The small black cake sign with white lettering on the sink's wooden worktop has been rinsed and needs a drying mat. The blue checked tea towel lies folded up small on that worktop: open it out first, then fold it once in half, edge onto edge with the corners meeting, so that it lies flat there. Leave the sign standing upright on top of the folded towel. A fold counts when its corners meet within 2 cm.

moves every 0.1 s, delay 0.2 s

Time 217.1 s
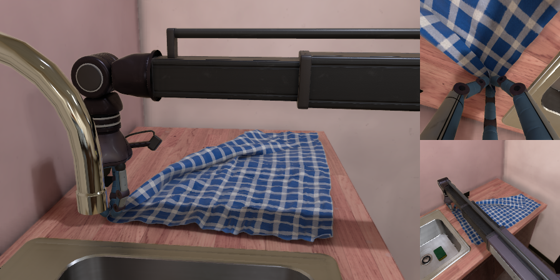C518 R452587424501600500481500402003t500491649i508504648m492506649e476526419

hold
hold
Rt500513493m516489490
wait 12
R500499500
R500493500e501493500
R500487500e501487500
R500483500e501483500
R500485500e501486500
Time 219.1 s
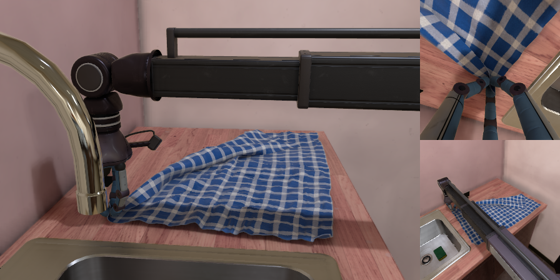C518 R452586423501600500481500402002t500491648i508504648m492506649e476524419

hold
hold
hold
hold
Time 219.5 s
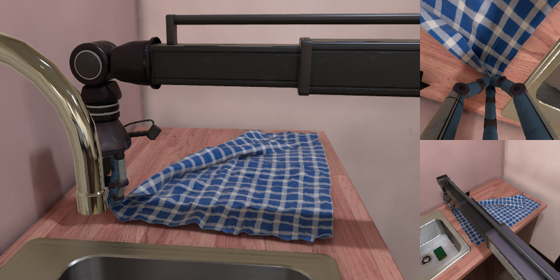C518 R452582423501600500481500402002t500491648i508504648m492506649e476520419

R501500500501500505500
R502500500501500509500
R504498499502500515500
R506495499502500519500
R509492498504500522500
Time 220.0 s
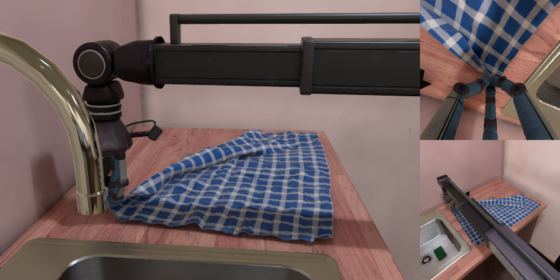C518 R452582424494600501481500402002t500491648i508504648m492506649e482520418

R511488498505500522500
R514485497506501522500
R516483496507501522500
R519481495509502521500
